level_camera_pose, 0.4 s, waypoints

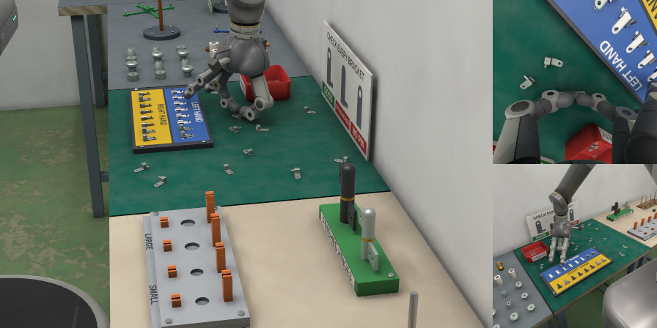R -26 655 1605, -7 99 7, -74 -10 66, 4, tips 0 -15 158, 30 124 157, 0 12 160, -30 122 160. Camera 1446, -1 43 90, 100 2 0
R494664651493599507426490566004t500500500i500500500m500500500r500500500

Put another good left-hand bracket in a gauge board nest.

R494662651493599507425490566000t500501499i500495504m500497499r500500499
